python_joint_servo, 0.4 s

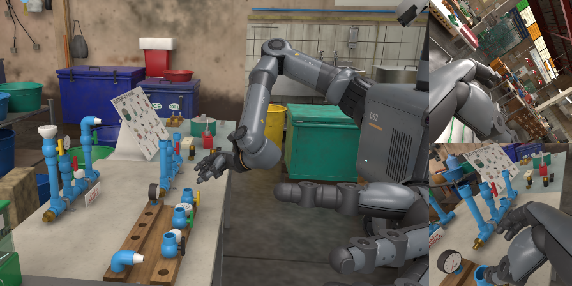R joints 104 71 -119 127 -140 92 18, 521 -287 74, 80 -4 -60, -4 -100 1, 57, tips 16 10 123, 27 84 125, 6 84 124, -13 40 66. L joints -8 39 23 135 -13 -59 139, 496 504 344, 100 0 7, 0 -100 1, 96, tips 17 13 122, 29 -106 123, 6 -107 125, -18 -107 121. Torso joints 548. Base. Camera 595 738 479, -11 -95 -29, -99 10 2
right.servo_j([1.815, 1.235, -2.070, 2.225, -2.448, 1.612, 0.307])
right.gripper.move(0.057)
right.move_thumb(0.016, 0.010, 0.123)
right.move_index(0.027, 0.084, 0.125)
right.move_middle(0.006, 0.084, 0.124)
right.move_ring(-0.013, 0.040, 0.066)
left.servo_j([-0.145, 0.685, 0.394, 2.351, -0.226, -1.034, 2.428])
left.gripper.move(0.096)
left.move_thumb(0.017, 0.013, 0.122)
left.move_index(0.029, -0.106, 0.123)
left.move_middle(0.006, -0.107, 0.125)
left.move_ring(-0.018, -0.107, 0.121)
torso.move(0.548)
base.move(0.000, 0.000, 0.000)

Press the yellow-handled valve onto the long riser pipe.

right.servo_j([1.759, 1.133, -2.041, 2.241, -2.480, 1.683, 0.418])
right.move_index(0.027, 0.083, 0.124)
right.move_ring(-0.013, 0.040, 0.067)
left.servo_j([-0.146, 0.685, 0.394, 2.353, -0.226, -1.033, 2.428])
left.move_index(0.029, -0.106, 0.124)
